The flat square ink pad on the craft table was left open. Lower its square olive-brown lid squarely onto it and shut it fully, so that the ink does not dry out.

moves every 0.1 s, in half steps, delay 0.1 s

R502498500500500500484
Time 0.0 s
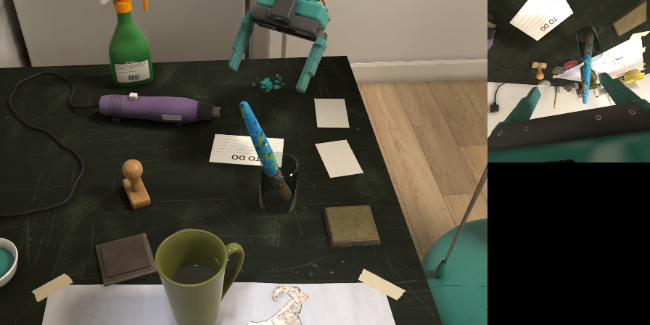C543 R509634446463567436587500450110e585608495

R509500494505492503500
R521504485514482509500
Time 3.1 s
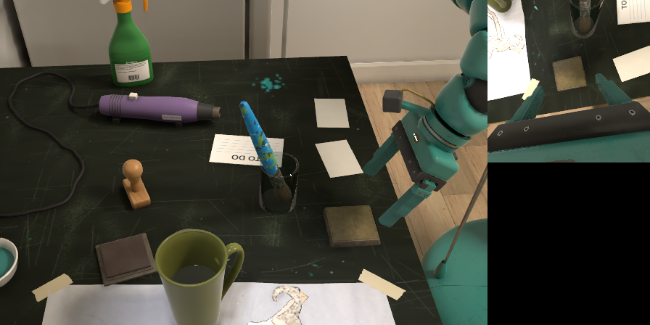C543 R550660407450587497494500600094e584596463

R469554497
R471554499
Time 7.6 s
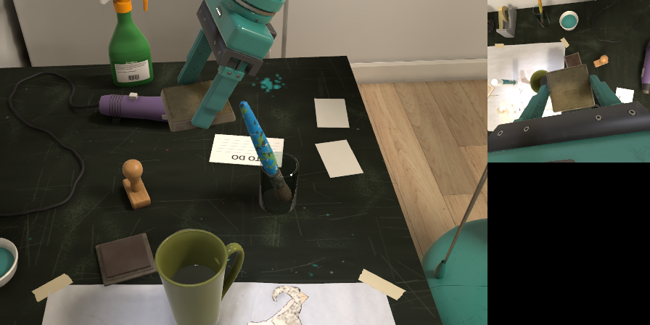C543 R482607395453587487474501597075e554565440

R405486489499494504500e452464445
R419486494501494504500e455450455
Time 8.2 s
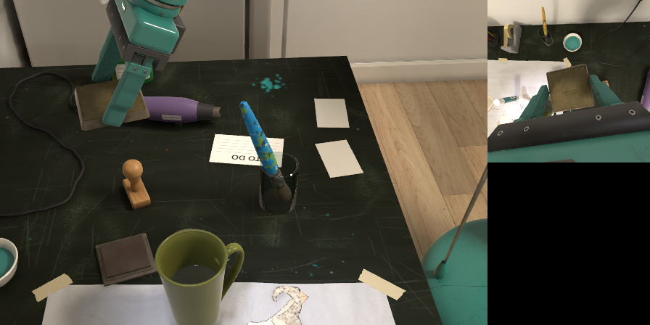C543 R459604392453587484469500595075e541551425

hold
hold
R504498499
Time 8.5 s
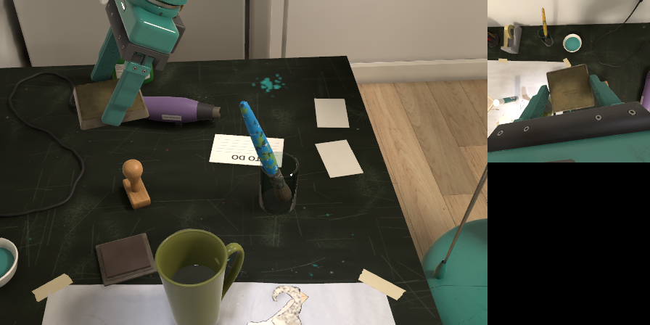C543 R459604392452587485469500595075e541551425

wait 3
R504498501
R504506501e498508500
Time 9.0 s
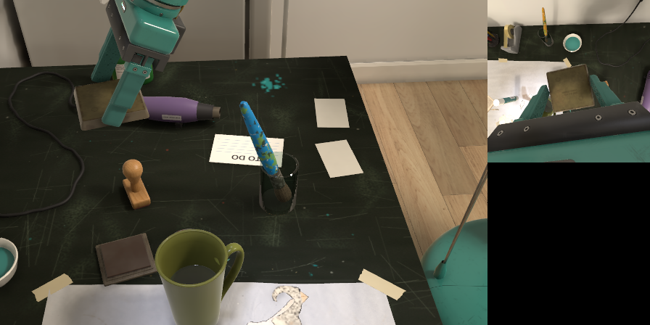C543 R459604392452587484469500595075e541551425

R504516499e498516499
R502526500e498526499
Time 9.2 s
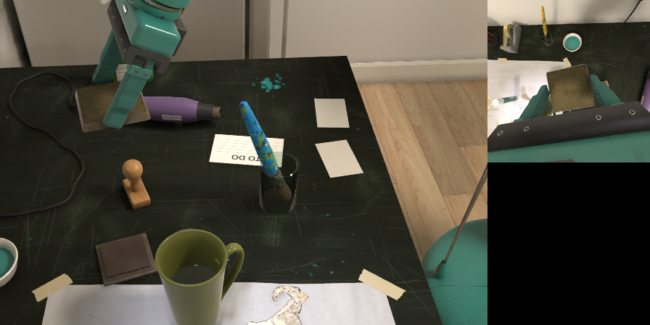C543 R460606392453587485469500595075e541552425

R502532501e498534499
R502542501e498540499
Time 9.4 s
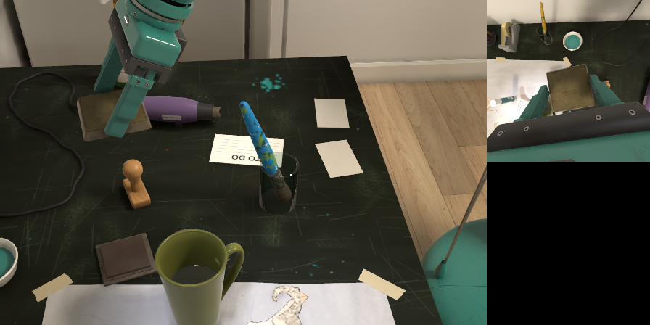C543 R459609392453587484469500595075e541555425

R502548500e500542498
R502546501e500542498
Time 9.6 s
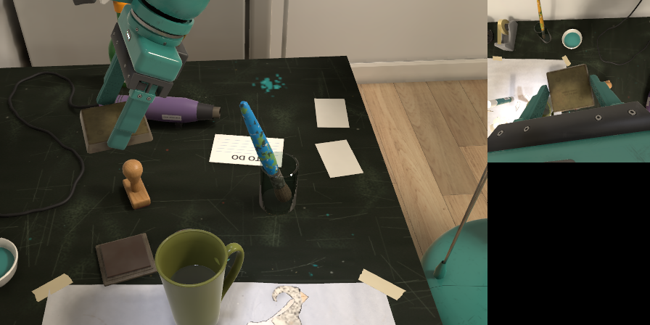C543 R459614392453587484469500595075e541560425

R504544501e500544500
R504542501e498542499
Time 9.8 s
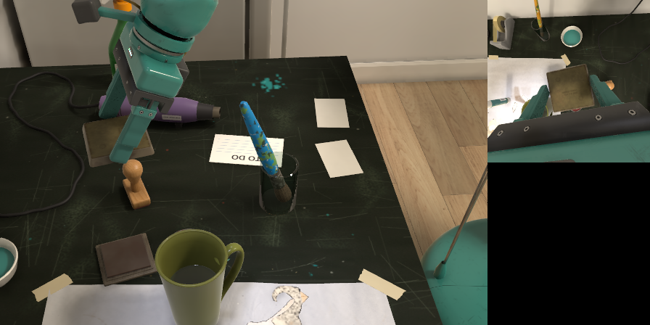C543 R459619392452587484469500595075e541565425

R504538499e498538499
R502534501e498534499
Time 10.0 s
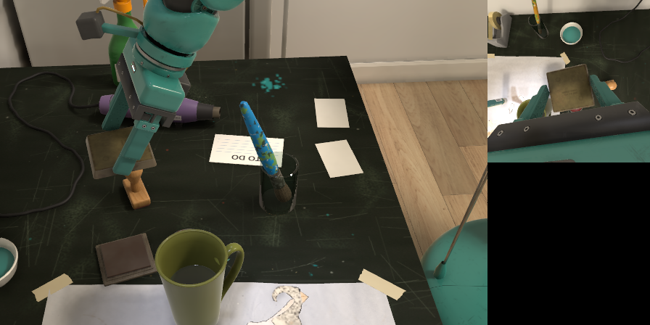C543 R460624392452587484469500595075e541570425

R502534501e498534499
R502534501e500534498
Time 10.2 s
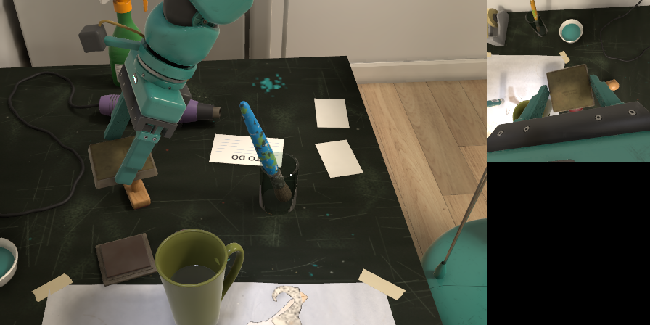C543 R459628392452587484469500595075e541574425

R502538500e500538498
R504542499e498542499
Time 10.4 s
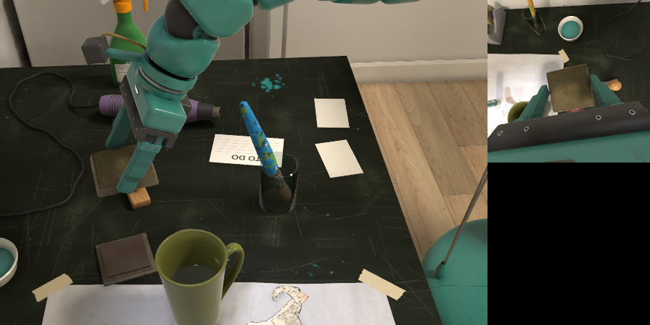C543 R459632392452587484469500595075e541578425

R504536499e500536498
R502534501e500534498
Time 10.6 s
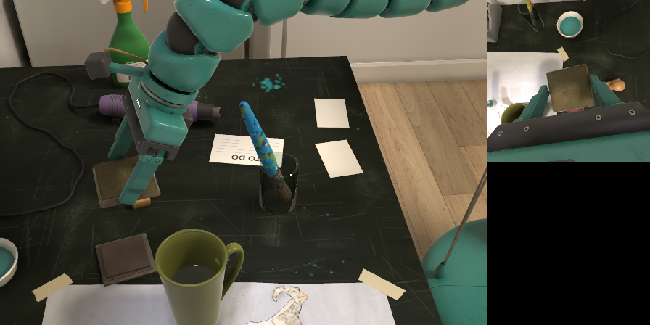C543 R460637392453587485469500595075e541583425

R502538501e498538499
R502542500e498540499
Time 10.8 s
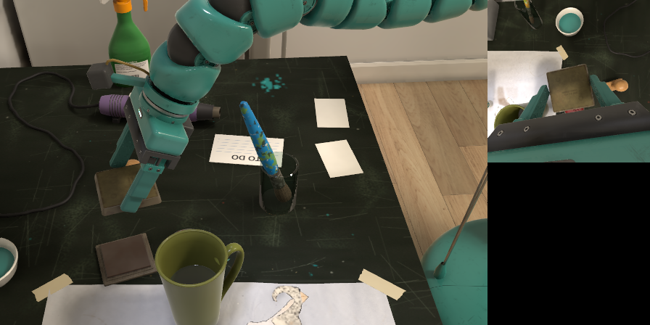C543 R459641392452587484469500595075e541586425

R502540500e500538498
R502540501e500540498
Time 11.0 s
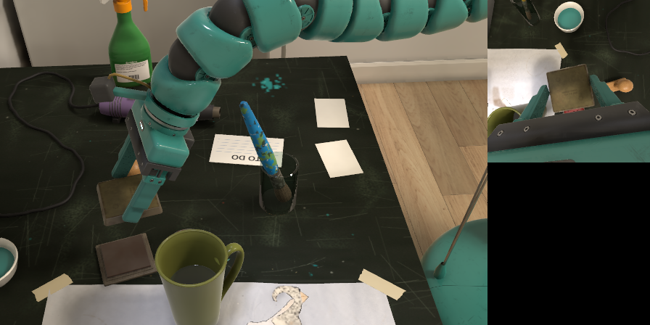C543 R459646392452587484469500595075e541591425

R504542501e500542498
R504540499e500542498
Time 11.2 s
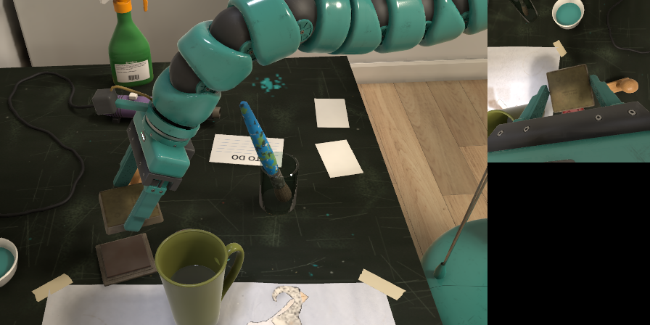C543 R459650392452587484469500595075e541595425

R504540499e498542499
R502538500e498538499
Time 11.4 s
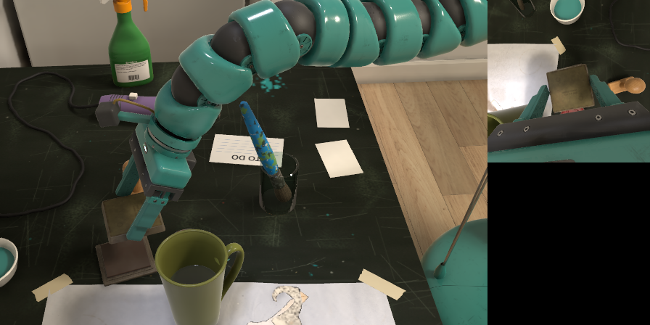C543 R460655392452587484469500595075e541600425

R502532501e498534499
R502522501e498530499
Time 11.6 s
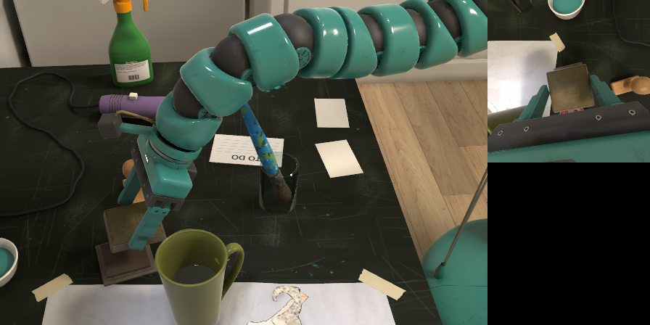C543 R460659392453587484469500595075e541605425

R502512500e498518499
Re497504497
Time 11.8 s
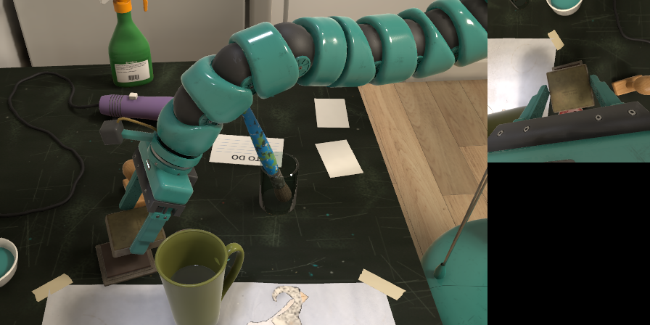C543 R460662392453587485469500595075e541608425

hold
R502498501
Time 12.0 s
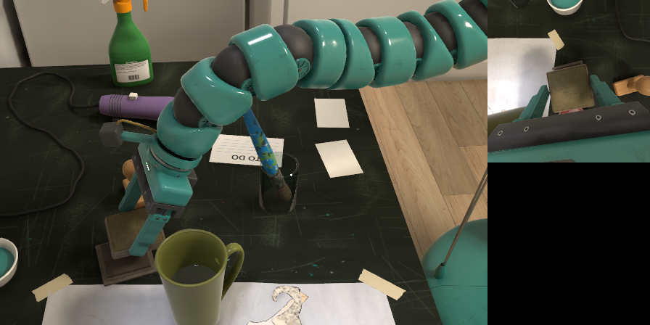C543 R460662392453587484469500595075e541609425

hold
hold
R486516495500498500500
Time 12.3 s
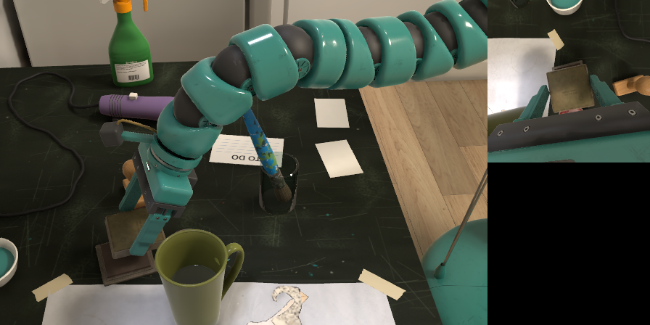C543 R460662392453587484469500595075e541609425

R473532490502498500500e471468480
R479538490502498500500
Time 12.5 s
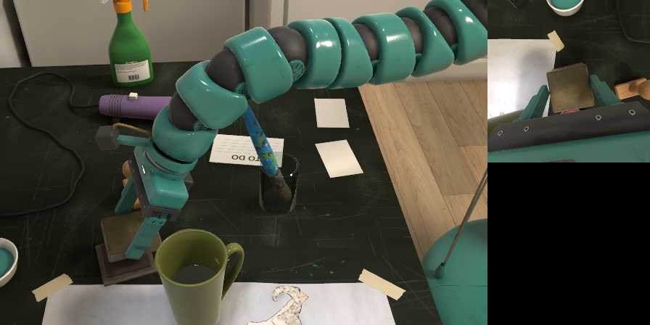C543 R457664392453587484469500595075e540608424

R490530494
R500526500
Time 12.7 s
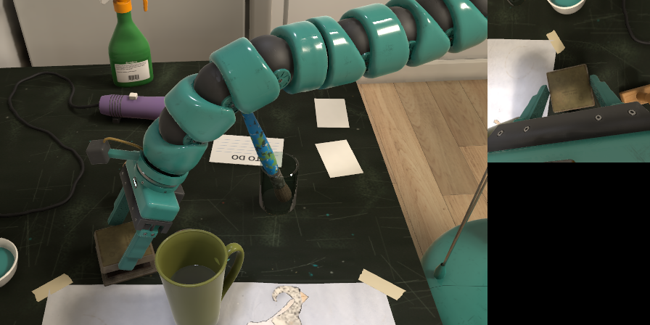C543 R455668390453587485468499595075e537604422

R504520501
R504516499
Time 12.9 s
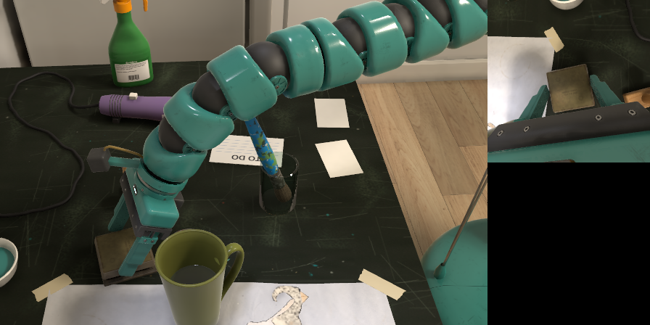C543 R455671390453587484468499595075e536604422

R502514501
R503512503
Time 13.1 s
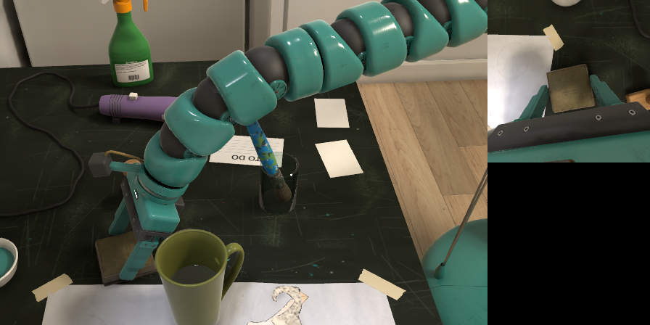C543 R454673390453587485468499595075e535604422

R504510501
R506512501
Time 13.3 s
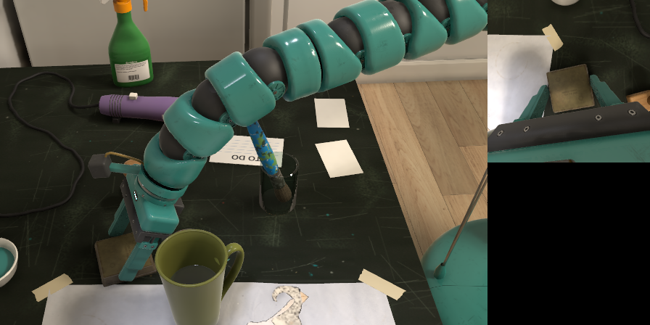C543 R454674390452587484468500595075e535604422

hold
hold
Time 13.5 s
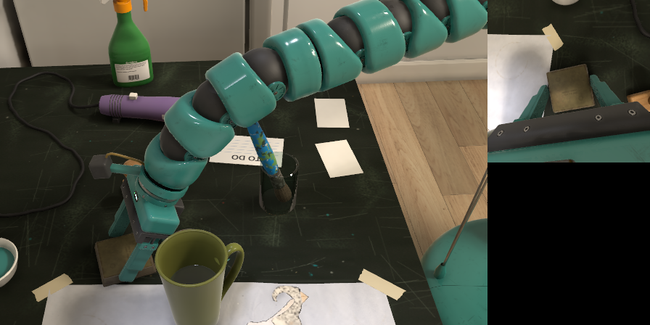C543 R454674390452586484468500595075e535604422

hold
R505504503
R505498503
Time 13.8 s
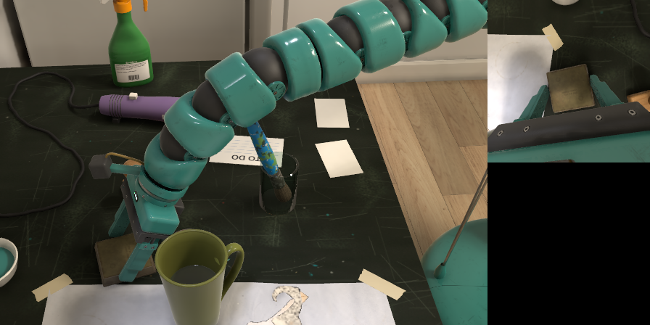C543 R454674390452587484468500595075e534604422

R507492503
R506486501
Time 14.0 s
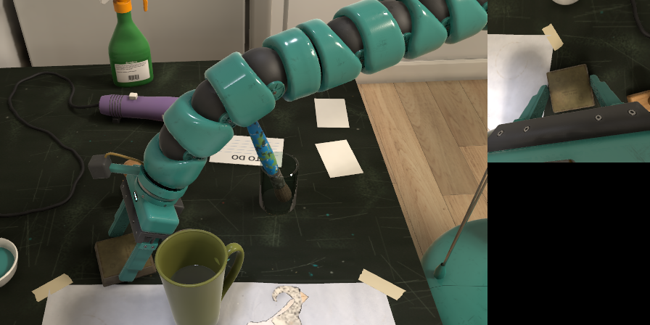C543 R454674390453587484468500595075e535604422

R504488501
hold
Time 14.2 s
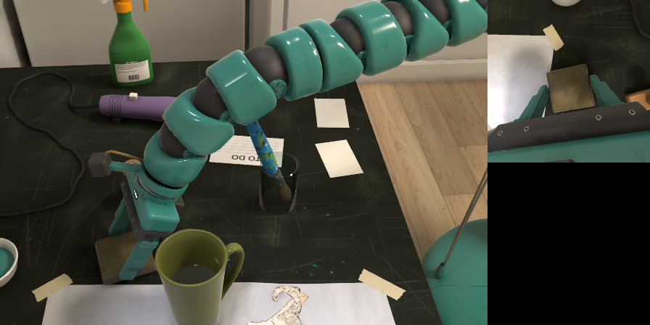C543 R455672390453587484468500595075e535604422

hold
hold
R504500501
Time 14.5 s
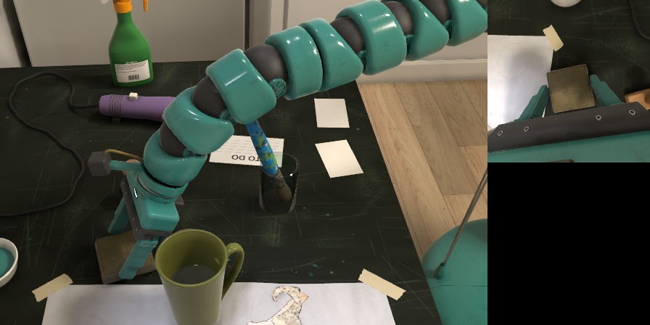C543 R455672390453587484468499595075e535604422

R504504501
R504506501
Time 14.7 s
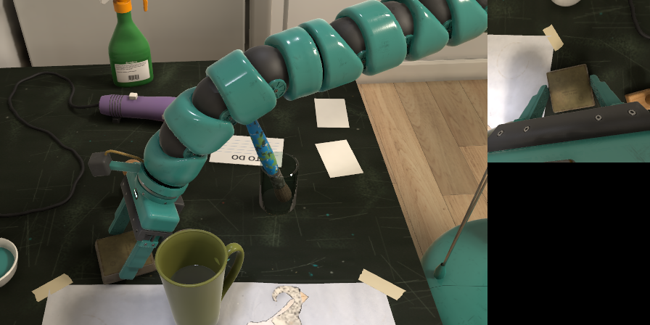C543 R455673390453587485468499595075e535604422

R502502501500500500510
hold
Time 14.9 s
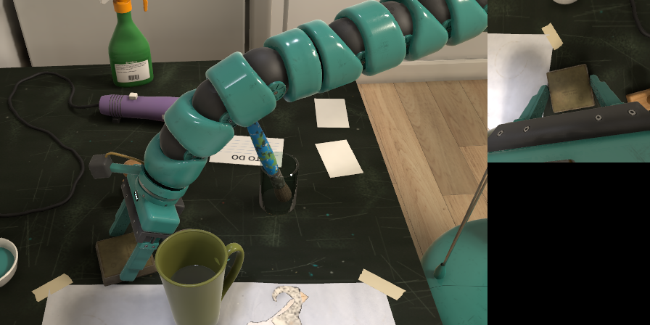C543 R455674390453587485468499595075e535604422

R504498501
hold
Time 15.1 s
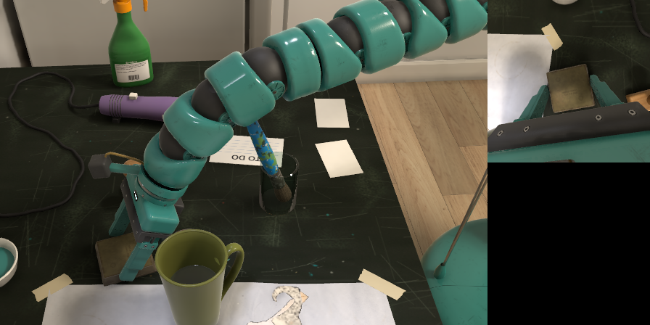C543 R454674390453587485468499595075e535603422

hold
hold
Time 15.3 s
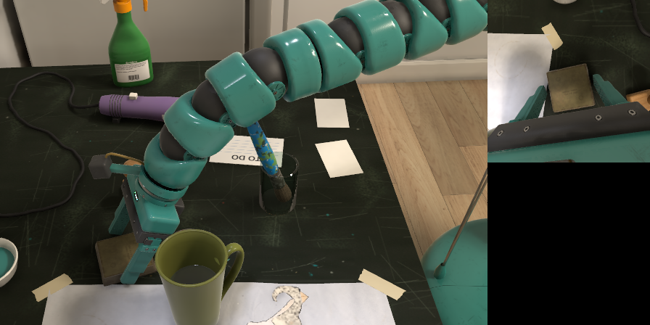C543 R455674390453587485468499595085e535604422

R504494501
R509484502
R513468503e515490494
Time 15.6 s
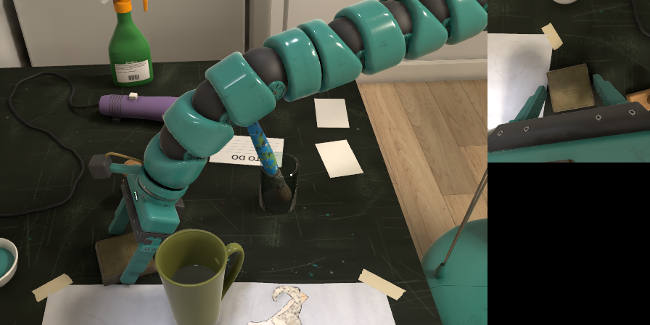C543 R455674390453587485468499595085e535604422

R518446506
R522424507
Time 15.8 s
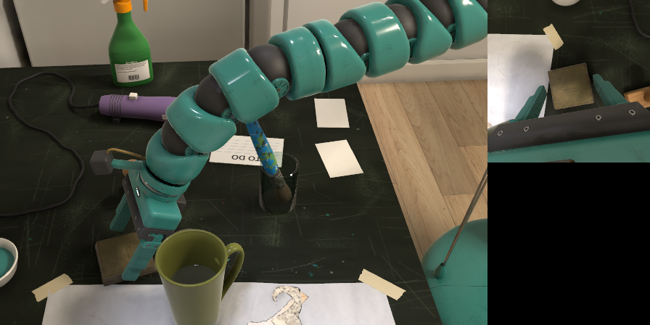C543 R456671391453587484468499595085e537604421

R524412507
R525410509
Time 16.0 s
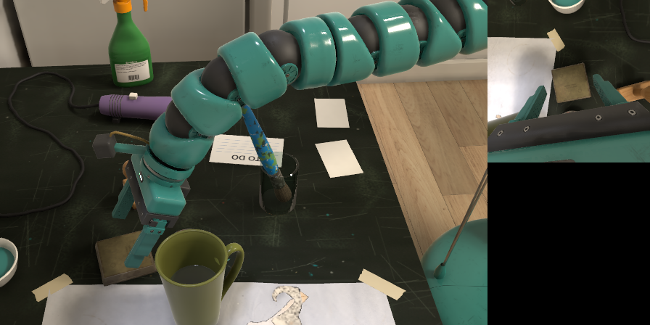C543 R458663391453587484468500595085e540603422

R520422508
R516438507
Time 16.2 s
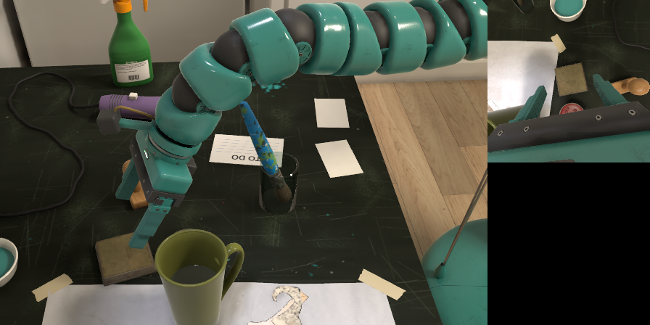C543 R460654392453587484467499595085e543602423

R511464504
R504484501
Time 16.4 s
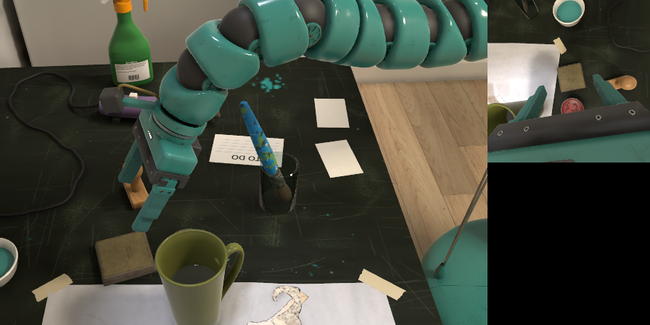C543 R462647393453587484467499595085e544600424

hold
hold
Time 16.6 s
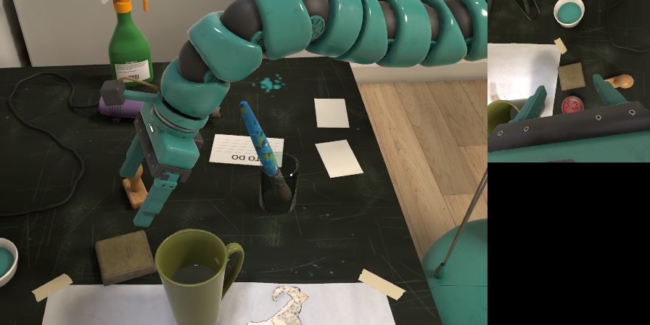C543 R462646393453587484468499595085e544599424

hold
hold
hold
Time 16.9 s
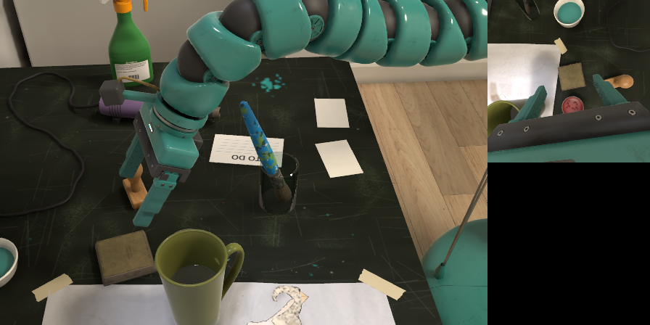C543 R462646393453587485468499595085e544599424

R501496504
hold
hold
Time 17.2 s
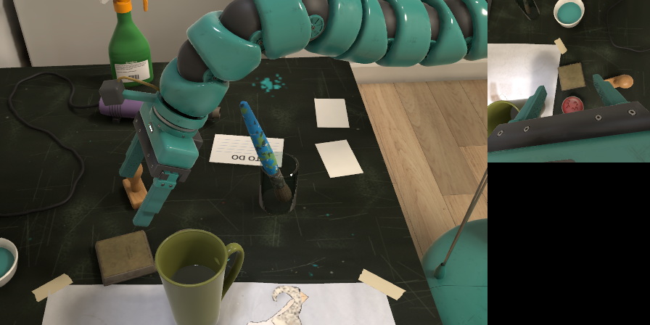C543 R462646393453587485468499595085e543599424

hold
hold
